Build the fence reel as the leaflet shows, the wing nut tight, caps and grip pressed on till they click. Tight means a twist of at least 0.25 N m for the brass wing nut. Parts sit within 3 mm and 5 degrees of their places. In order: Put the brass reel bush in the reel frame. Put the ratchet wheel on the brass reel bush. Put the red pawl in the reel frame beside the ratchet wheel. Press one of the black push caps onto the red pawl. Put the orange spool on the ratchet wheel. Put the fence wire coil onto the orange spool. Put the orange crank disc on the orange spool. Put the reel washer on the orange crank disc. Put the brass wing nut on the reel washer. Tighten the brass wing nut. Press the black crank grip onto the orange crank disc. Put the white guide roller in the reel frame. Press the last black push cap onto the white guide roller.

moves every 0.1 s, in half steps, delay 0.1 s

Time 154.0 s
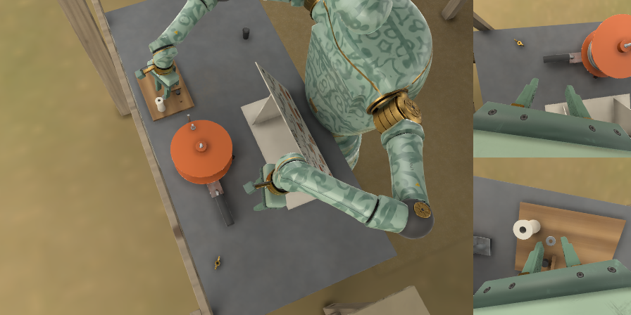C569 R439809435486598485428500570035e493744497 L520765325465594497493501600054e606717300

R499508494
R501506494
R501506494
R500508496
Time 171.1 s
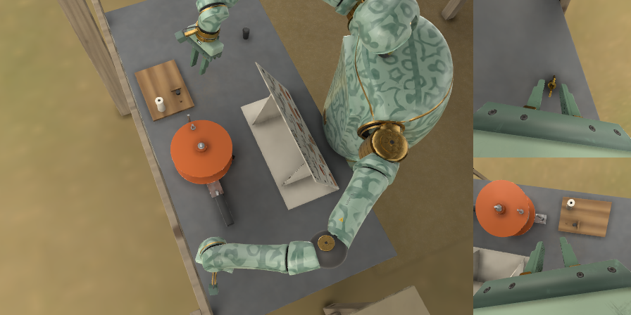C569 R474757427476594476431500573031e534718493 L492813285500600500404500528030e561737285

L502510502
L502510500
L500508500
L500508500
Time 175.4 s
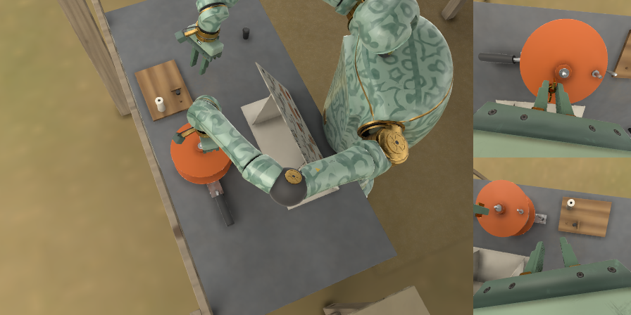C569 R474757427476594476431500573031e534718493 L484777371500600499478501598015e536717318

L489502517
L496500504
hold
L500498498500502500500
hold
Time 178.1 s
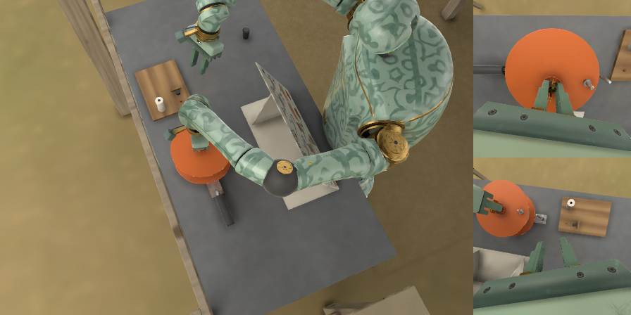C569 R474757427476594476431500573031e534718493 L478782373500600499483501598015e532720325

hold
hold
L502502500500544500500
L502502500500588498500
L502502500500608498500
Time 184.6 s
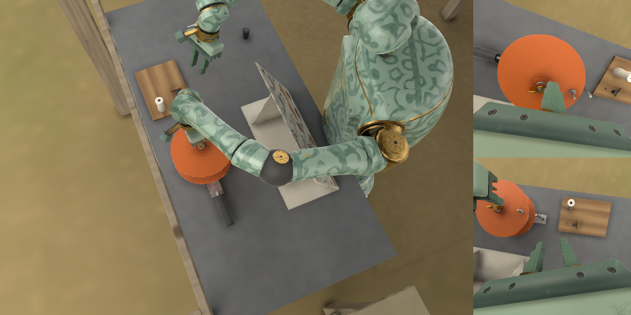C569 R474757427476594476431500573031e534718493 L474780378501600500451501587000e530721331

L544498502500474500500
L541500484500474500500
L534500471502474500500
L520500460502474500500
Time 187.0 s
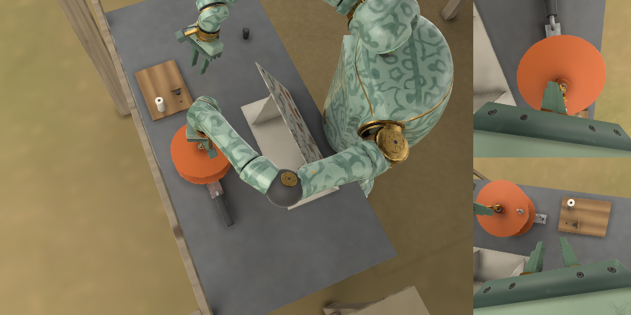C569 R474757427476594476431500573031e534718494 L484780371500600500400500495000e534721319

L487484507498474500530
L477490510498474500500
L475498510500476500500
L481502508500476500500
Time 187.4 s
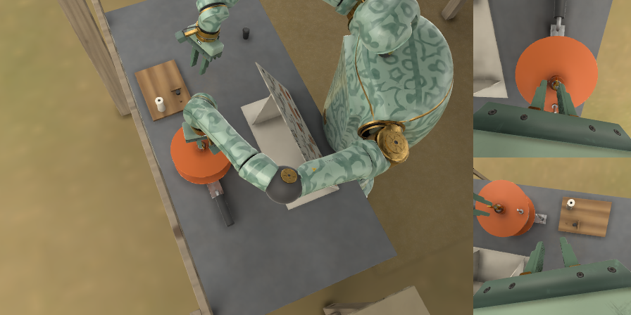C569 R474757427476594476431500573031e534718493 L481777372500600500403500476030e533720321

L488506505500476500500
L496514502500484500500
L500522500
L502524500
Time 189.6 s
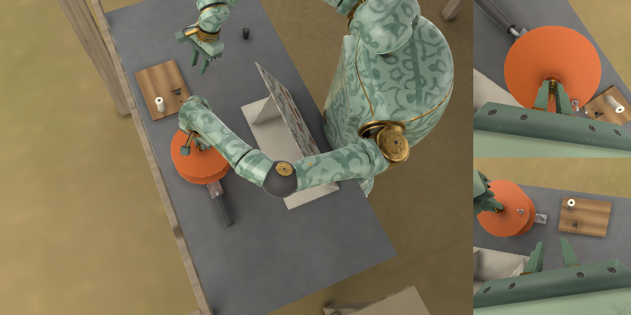C569 R475757427476594476431500573031e534718493 L479783373501600500423501564014e532722325

L498498500500600502500
L498498500500598502500
L498498502502582500500
L500498502502562500500
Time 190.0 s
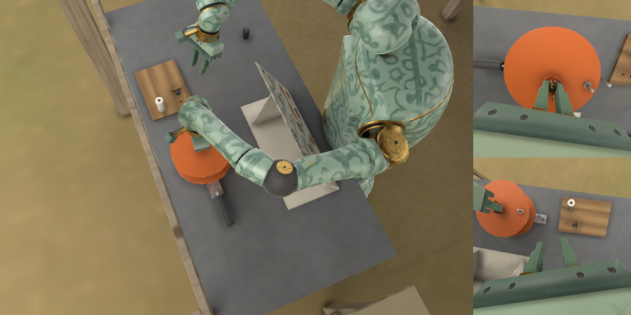C569 R475757427476594476431500573031e534718493 L478783373501600500490500599014e532721325

L500498502500536502500
hold
hold
L500498502500516500500
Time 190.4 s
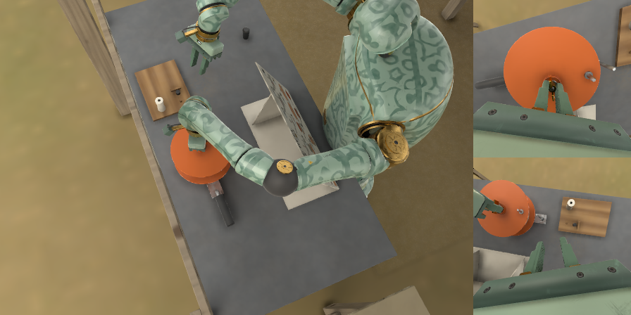C569 R474757426476594476431500573031e534718493 L478783373501600500505500600014e532720325

L500498502500532500500
L500498502502540500500
L500498502502542500500
L500498500500542500500
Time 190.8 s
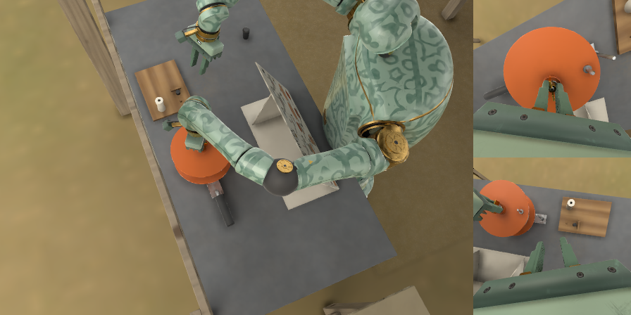C569 R474757427476594476431500573031e534718493 L478783373501600500531499595014e532720325

L500498500500540500500
L500498500500526500500
hold
hold
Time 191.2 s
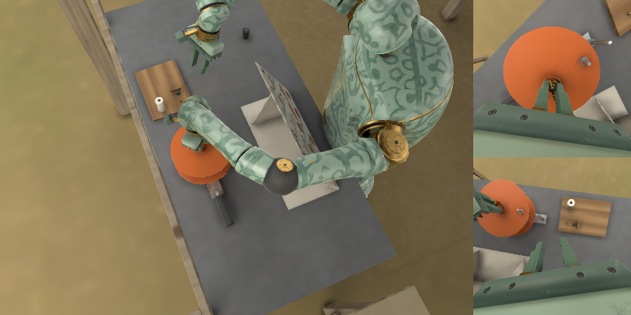C569 R475757427476594476431500573031e534718493 L478783373502600500546499589014e532720326

L500498500500504502518
hold
hold
hold
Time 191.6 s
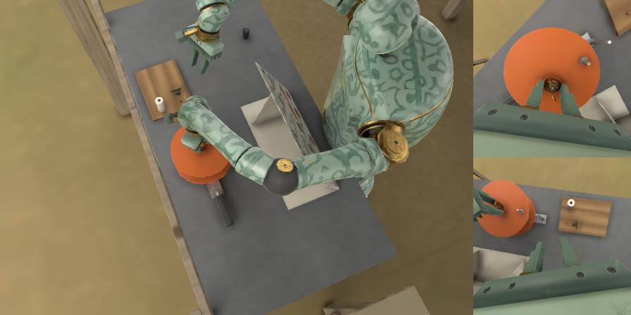C569 R474757427476594476431500573031e534718493 L478783373501600500548499588032e532720325

hold
hold
R507504513500506500500 L500488502
R517512529500512500508 L502476500
R527522552500522500500 L505462493502500502500
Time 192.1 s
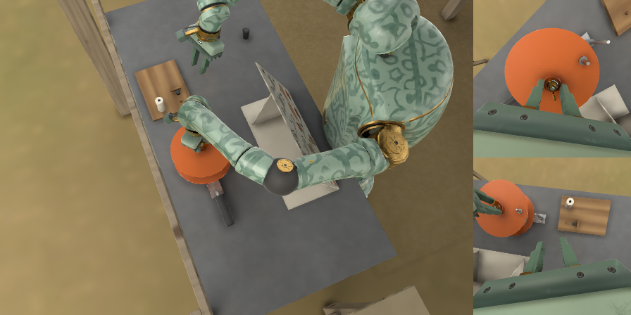C569 R475758428475594477433500574031e534718494 L478782373501600500548499588032e532719325

R536532569500530500512 L510452481502498504500
R541538581500536500500 L520450458505494512500
R544540586500538500500 L531456439508492517500
R544542588500538500500 L543462426510490521500
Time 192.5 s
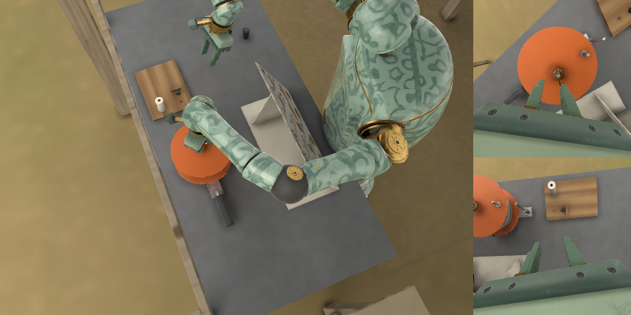C569 R483765443470594483452500587043e539721508 L481773367495600503546500589032e536715319

R544544590500538500500 L549466421512490525500
R542546591500540498500 L551472425512490525500
R542546591500540498500 L552478431510490523500
R542548591500540498500 L539484448508492519500
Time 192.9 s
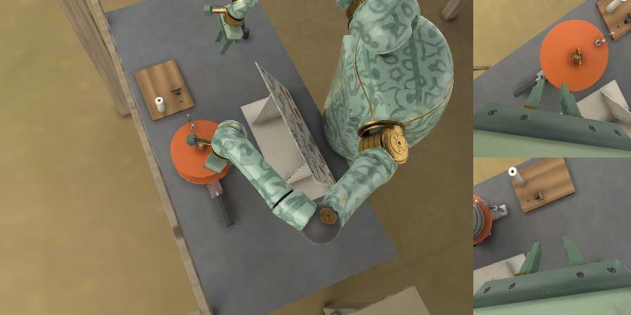C569 R492775462467594492478501598043e549726524 L491766351476597510539500592032e553715296

R542548591500538500500 L527488465505494512500
R542548591502538500500 L513494483503498506500
R542548591502540500500
R544548588500540498500
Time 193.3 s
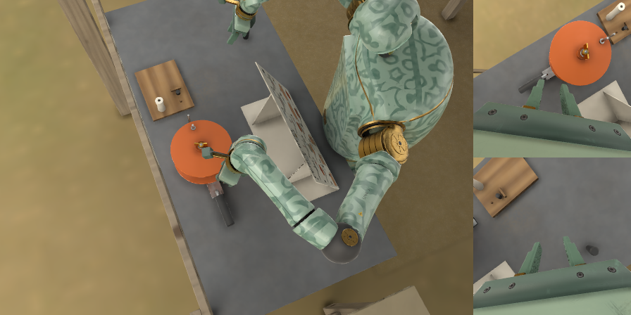C569 R501785481465594502507500600043e562732536 L495764345468594513536500593032e564719286

R546548588500538498500
R548546584500536500500
R545542576502534500500
R533532557502526500500
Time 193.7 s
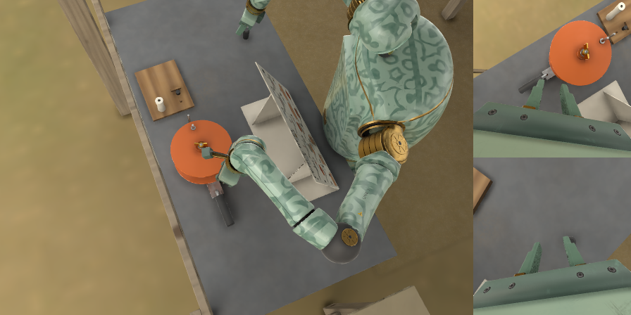C569 R511795499467594511534501594043e576737544 L495764345468594513536500593032e564719286

R522520538500518500500
R512510519
hold
hold
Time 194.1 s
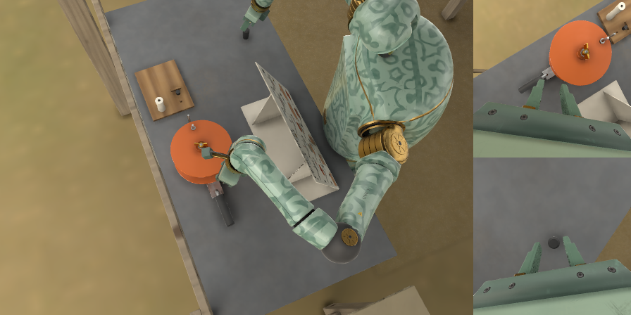C569 R515799506469594515544501590043e584738547 L495764344468594513536500593032e564719286

hold
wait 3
R500508500
R500518500
R500530502
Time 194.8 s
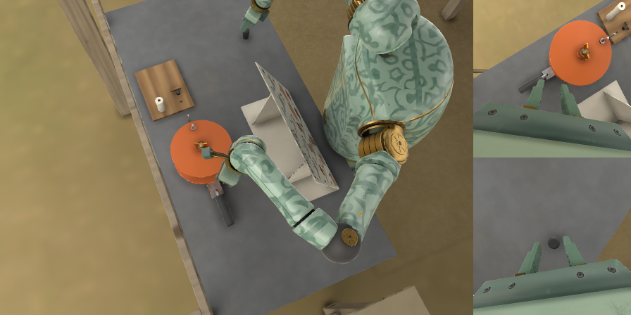C569 R514801506469594515544500590043e583739547 L495764344468594513536500593032e564719286

R500538502
R500540500
R502536500500500500500
R502526500
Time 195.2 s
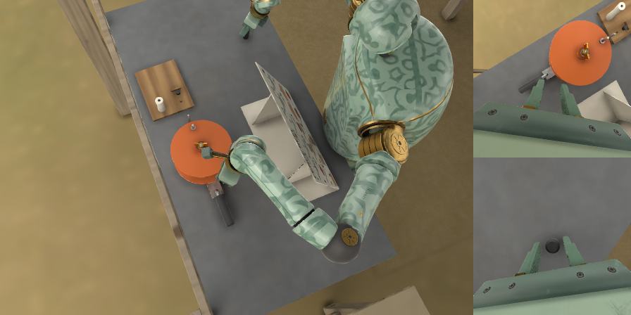C569 R514809506469594515544500590043e582741546 L495764344468594513536500593032e564719286

R502518500
hold
R500502500
hold
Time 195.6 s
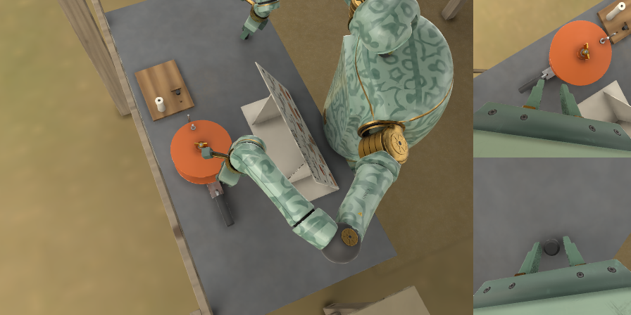C569 R514811506469594515544500590043e582742546 L495764344468594513536500593032e564719286

R500498500500500500460
R502498500500500500460
R502498500500500500462
hold
hold
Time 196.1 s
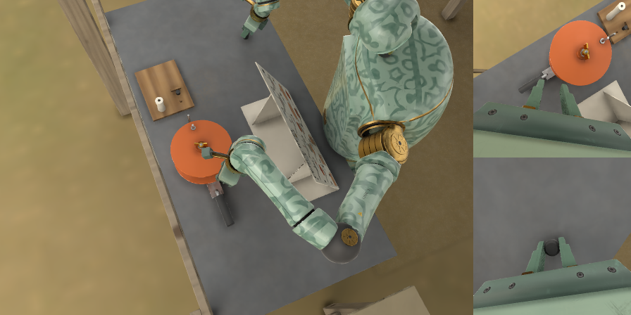C569 R514811506469594515544500590026e582742546 L495764344468594513536500593032e564719286

R500500500
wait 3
R502490500
R500480500
R500466498
R498454496
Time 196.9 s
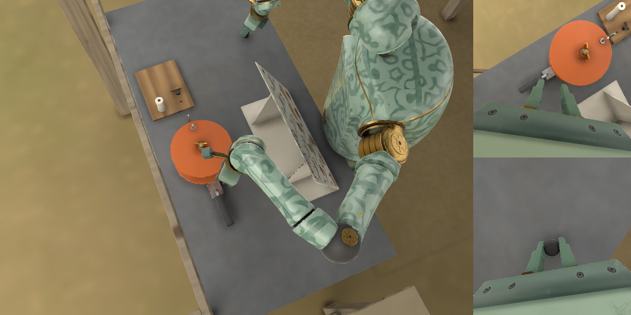C569 R514807506469594515544500590026e582741546 L495764345468594513536500593032e564719286

R489444489e486476495
R478440478e469476489
R465438463
R455438452
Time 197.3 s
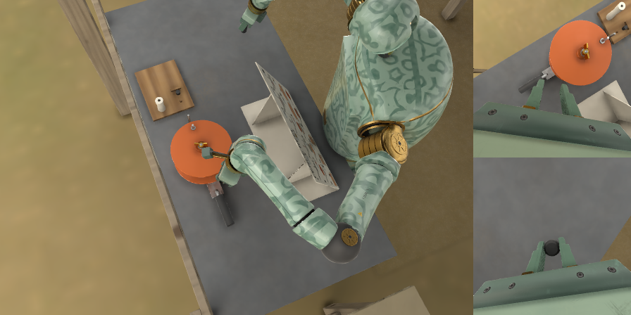C569 R511797503469594515544500590026e580738546 L495764344468594513536500593032e564719286

R449438446
R449438442
R453444444
R457452450
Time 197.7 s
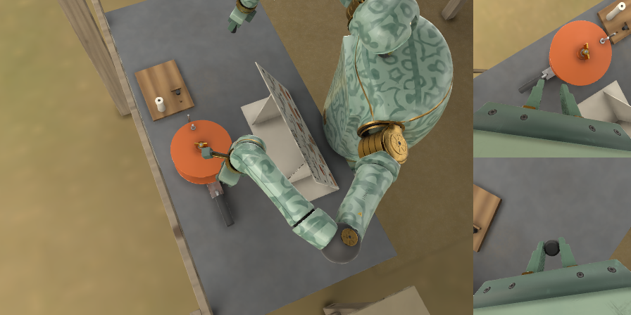C569 R499783490470594515544500590026e563731537 L495764344468594513536500593032e564719286

R466464461
R478476474
R491488489
hold
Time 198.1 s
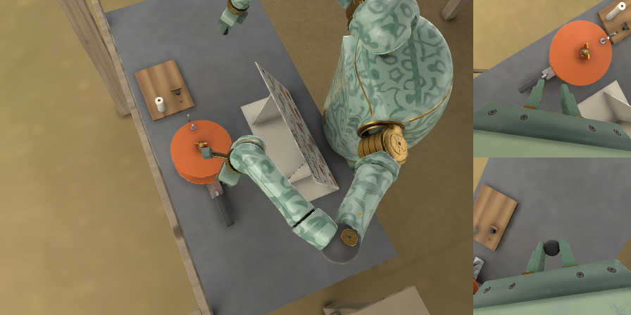C569 R494777484470594515544500590026e557729532 L495764344468594513536500593032e564719286

hold
hold
B500499501
B502494509
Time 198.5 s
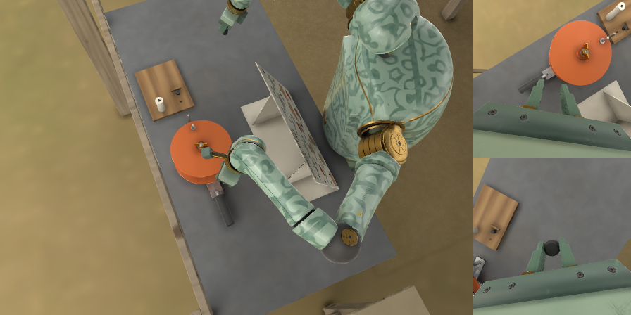C569 R494777484469594514544500590026e556729532 L495764344468594513536500593032e564719286

R500498500 B504483523
B508470539
B511459553
B513452564
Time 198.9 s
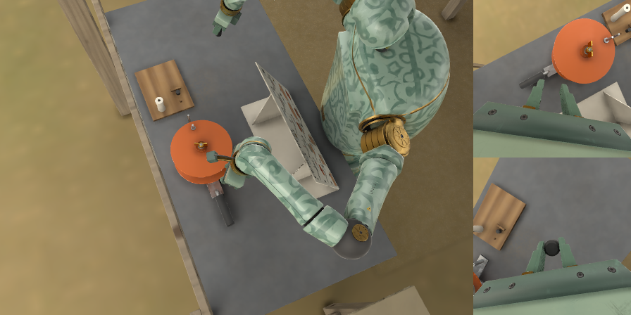C569 R486777481468594512536500593026e548729534 L499764343467594510529500596032e570719289

B514449570
B515448571
B515450568
B513455560
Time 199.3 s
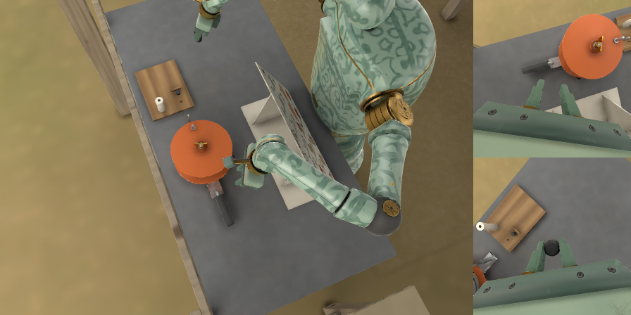C569 R469777474467594505517500599026e519729537 L509764340466594503509500600032e589719302

B510463549
B507474534
L504500498 B503487517
hold
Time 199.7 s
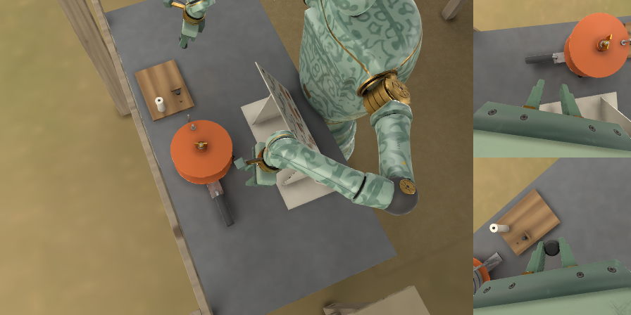C569 R458777468466594501504501600026e497729536 L515764340466594499496500600032e601719314

hold
hold
hold
R503498486500496500500
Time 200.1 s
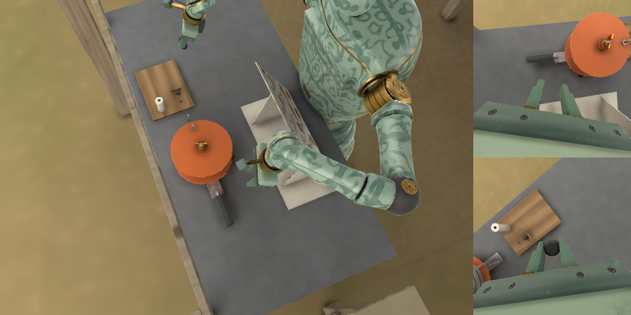C569 R458777467466594501504500600026e496729536 L515764340466594499496500600032e601719314

R509496465500490500500
R516494436500480500500
R518492414500474500500
R519488398500468500500
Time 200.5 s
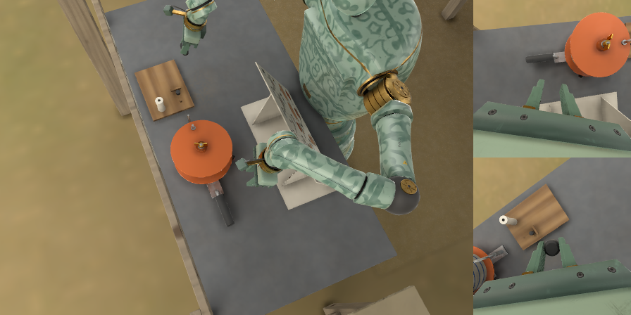C569 R460777458466594498494500600026e494728531 L515764340466594499496500600032e601719315

R520488390498466500500
R522488390498466500500
R520488390498466502500
R520490390500464502500
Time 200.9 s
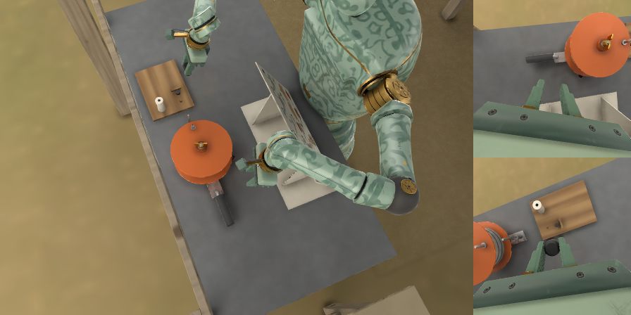C569 R464774435468594490470500596026e489727514 L515764340466594499496500600032e601719315

R522490388500464500500
R522492388498464500500
R522492390498464500500
R523496396498464502500
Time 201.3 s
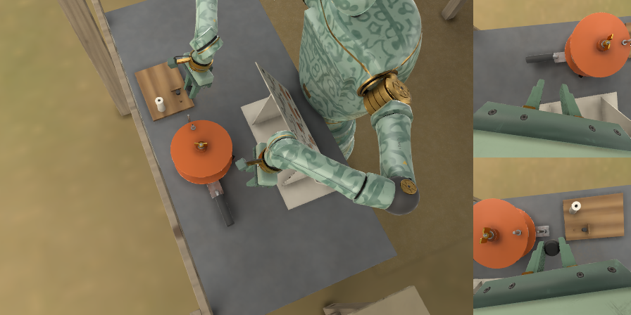C569 R468773411472594482447500585026e489726495 L515764340466594499496500600032e601719315

R524498405498466502500
R520500428498474500500
R514498455498484500500
R506498479498492500500
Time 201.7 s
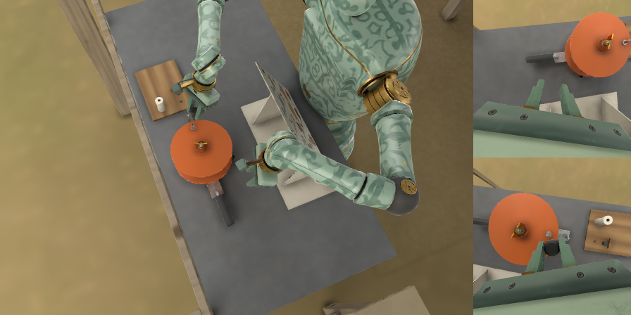C569 R472773394476594476430500571026e492726479 L515764340466594499496500600032e601719315

R501498494
hold
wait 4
R500500500
R498500498
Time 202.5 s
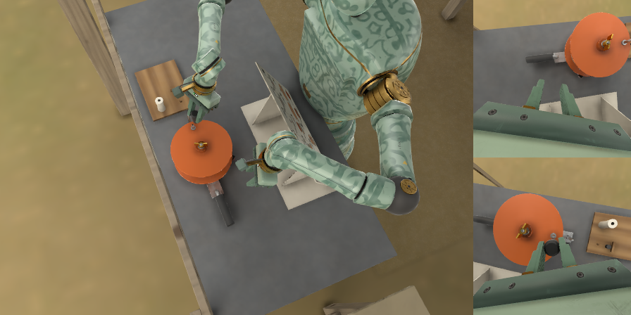C569 R472773392477594475428501570026e492727477 L515764340466594499496500600032e601719315

R496502496
R495502494502500502500
R493504495
R493502495
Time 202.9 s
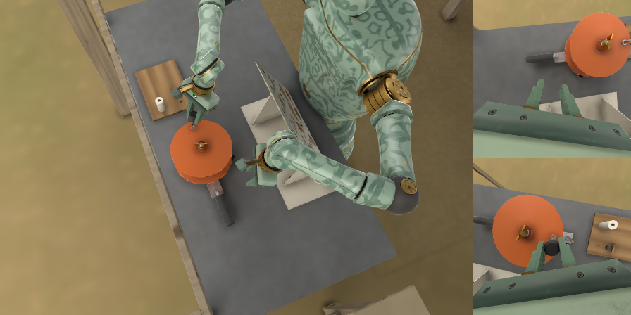C569 R471773391476594476428500570026e493727475 L515764340466594499496500600032e601719315

R493502495
R493502495
R495506494
R498508496
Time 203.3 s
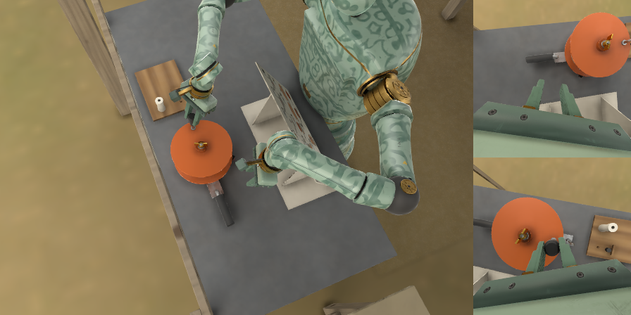C569 R470774390476594476429500570026e493727474 L515764340466594499496500600032e601719315

R498508500
R500508502
R500510502
R500510502
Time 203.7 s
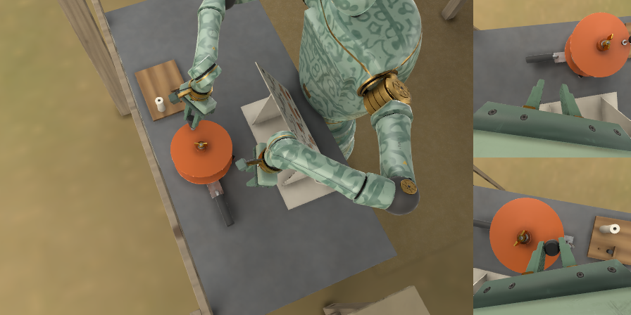C569 R469776389476594476428500570026e493728473 L515764340466594499496500600032e601719315

R500510500
R502508500
R502508500
R502510502
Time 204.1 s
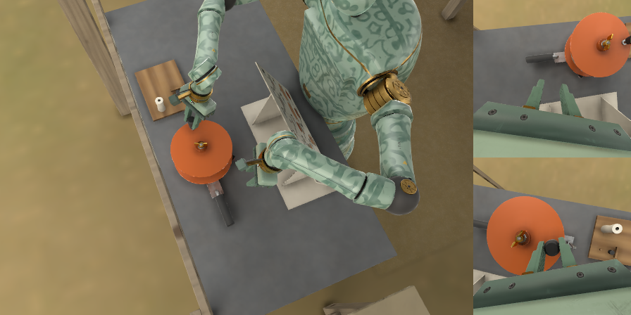C569 R469778389476594476429500570026e493730473 L515764340466594499496500600032e601719315

R500510502
R500510502
R502508500
R502508500
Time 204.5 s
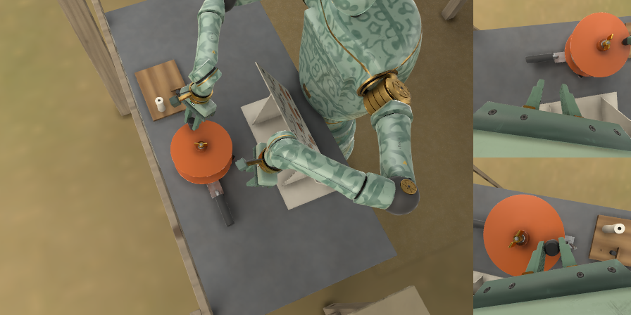C569 R469780389476594476429500570026e493731474 L515764340466594499496500600032e601719315

hold
hold
R500500500
hold
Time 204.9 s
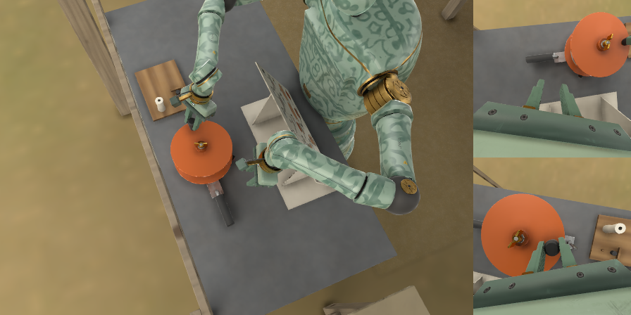C569 R469781389476594476429500570026e493731474 L515764340466594499496500600032e601719315

hold
R502500500
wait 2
R502504500
R502508500
R502510502
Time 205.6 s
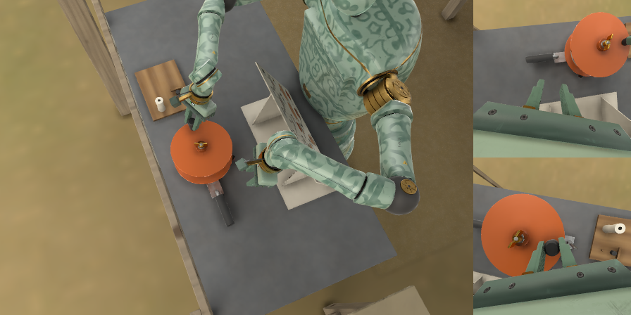C569 R469781389476594476429499570026e493731474 L515764340466594499496500600032e601719315

R502514502
R500518500
R500520500
R500520500
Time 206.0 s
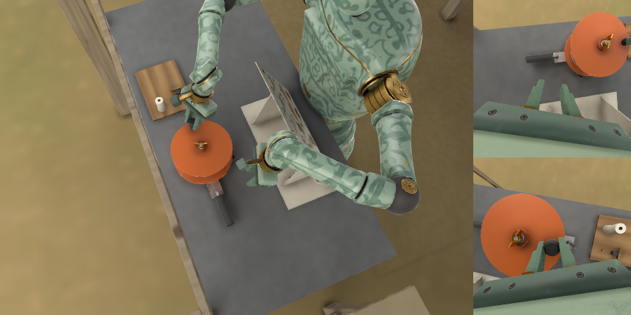C569 R469781389475594475429500570026e493732474 L515764340466594499496500600032e601719315

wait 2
R500524500
R500526502
R500530502
R500532502
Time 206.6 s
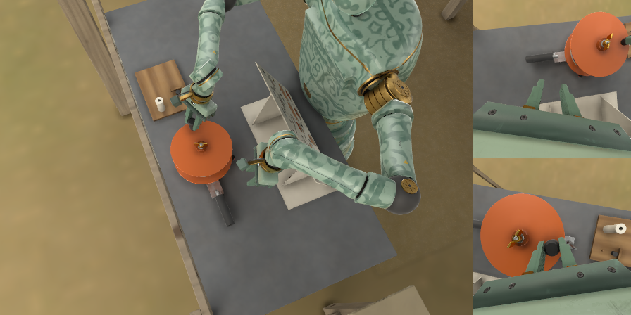C569 R469781389475593475429500570026e493732474 L516764340466594499496500600032e601719315

R500532500
hold
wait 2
R500520500
R502510500
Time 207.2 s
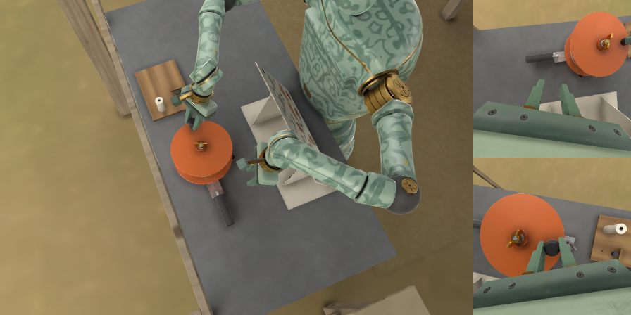C569 R469781390475593474429500570026e493732475 L515764340466594499496500600032e601719315

R502500498
R502492498
R502490498
R502492500
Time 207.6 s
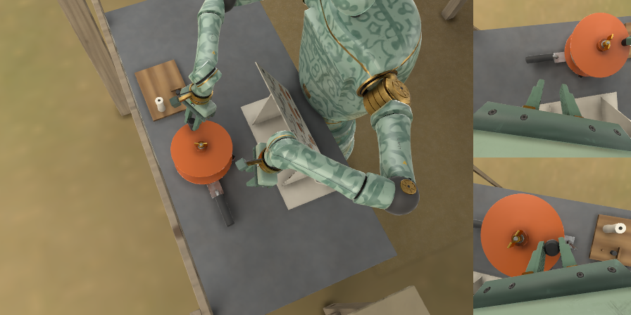C569 R469781389476594477428499570026e493731473 L515764340466594499496500600032e601719315

hold
R504496502
hold
hold
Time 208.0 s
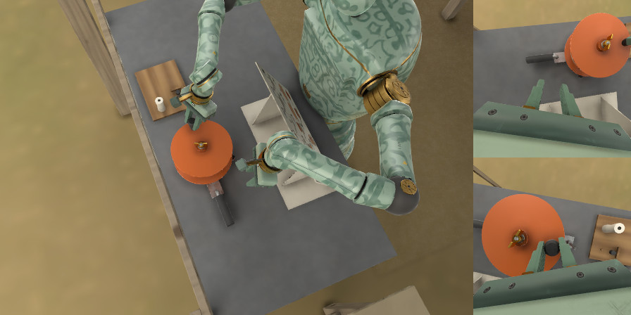C569 R469781389475594477429499570026e493731473 L515764340466594499496500600032e601719315

hold
R502498502500500500500
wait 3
R500498500500500500511
hold
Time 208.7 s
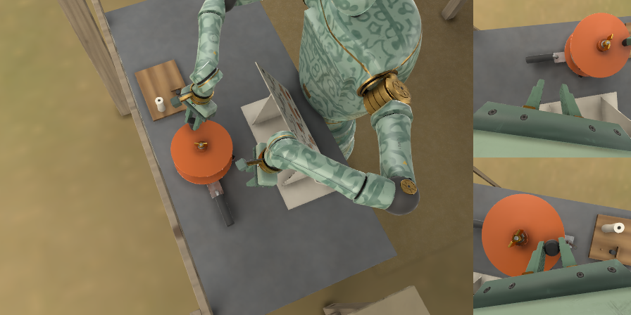C569 R469780389475594477429498570026e493730473 L515764340466594499496500600032e601719315

hold
R502500502
hold
hold
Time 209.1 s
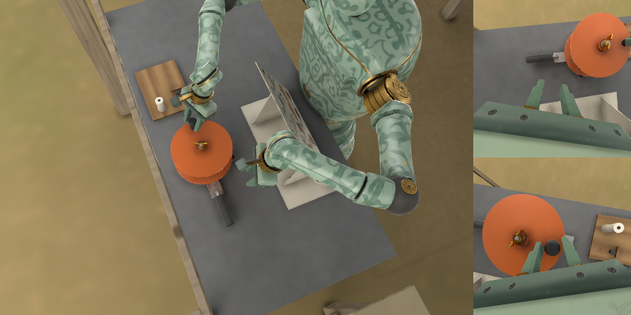C569 R469780389475594477429498570037e493730473 L515764340466594499496500600032e601719315

R502490500498500498500
R502476502498498498500
R499458508
R495448514498498500504
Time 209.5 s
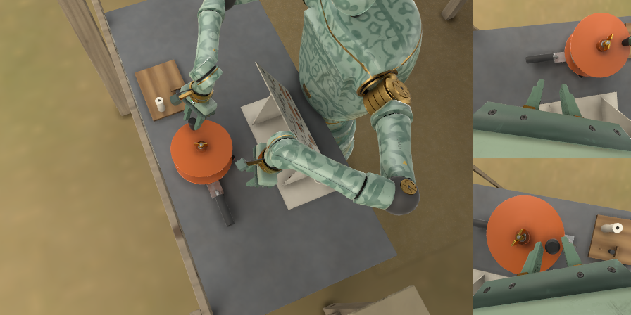C569 R469776390476594476428500570037e493728474 L515764340466594499496500600032e601719315

R485448531498496500500
R470460549500494500500
R451486561500492500500
R438512566500490500500
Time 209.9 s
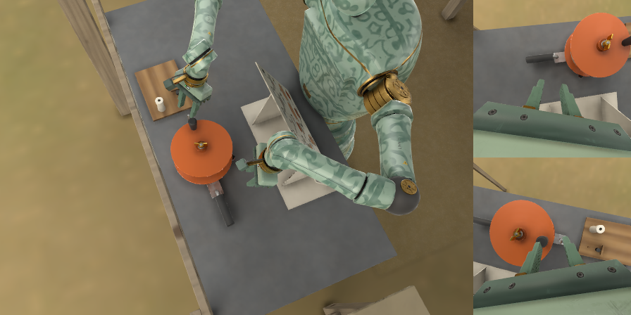C569 R465768397477594474426500567041e492724480 L515764340466594499496500600032e601719315

R432536564500488498500
R431550558500488498500
R434562552500490500500
R436568550500490502500
